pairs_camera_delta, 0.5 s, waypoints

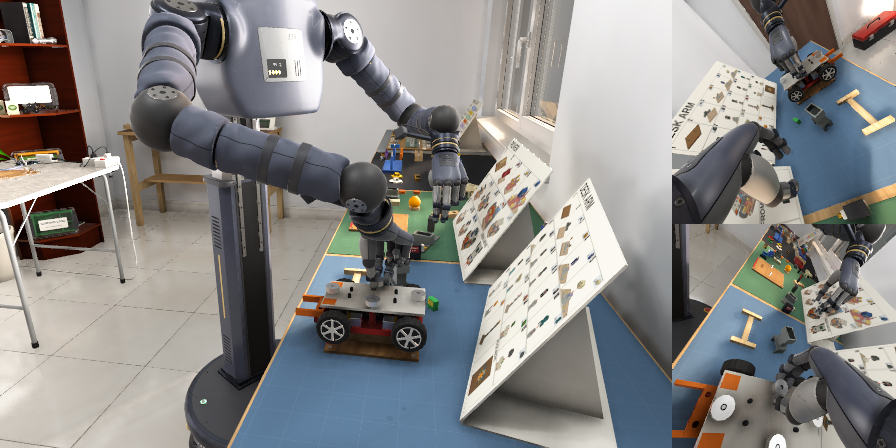R 73 100 812, -1 95 33, 49 -28 83, 15, tips 15 34 123, 24 66 125, 5 63 125, -10 40 61, -21 40 55. L 232 -24 1038, 0 94 33, 7 -33 94, 37, tips 14 -20 125, 23 -73 125, 7 -73 125, -10 -40 66, -21 -39 59. Base. Camera 1216, 0 -94 -33

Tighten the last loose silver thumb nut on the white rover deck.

R: position x=-2 y=-1 z=+3 rotation rx=+0.1 ry=+44.3 rz=+15.1 grip=-14 thumb thumb_x=+3 thumb_y=+15 thumb_z=-5 index index_x=-2 index_y=-9 index_z=-3 middle middle_x=+1 middle_y=-7 middle_z=-3 ring ring_x=+0 ring_y=+2 ring_z=-5 little little_x=+0 little_y=+2 little_z=-4 | L: position x=+0 y=+0 z=+0 grip=+1 thumb thumb_x=+0 thumb_y=+0 thumb_z=+0 ring ring_x=+0 ring_y=+0 ring_z=+0 little little_x=+0 little_y=+0 little_z=+0 | base forward=+0 left=+0 turn_left=+0.0
